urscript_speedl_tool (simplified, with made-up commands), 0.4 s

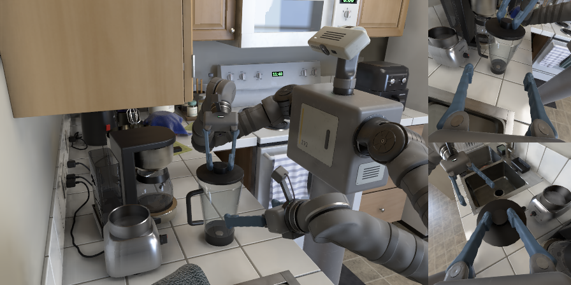R 22 407 870, -1 62 -79, -100 0 1, 38. L 101 469 722, -44 46 77, 87 0 50, 124. Camera 1559, 0 37 93, 100 -1 0

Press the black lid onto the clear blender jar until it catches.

right: speedl(in_tool([-0.055, -0.002, 0.044, 0.00, 0.00, 0.00]), a=5)
right: rq_move(197)
left: speedl(in_tool([0.000, 0.000, 0.000, 0.00, 0.00, 0.00]), a=5)
left: rq_move(0)
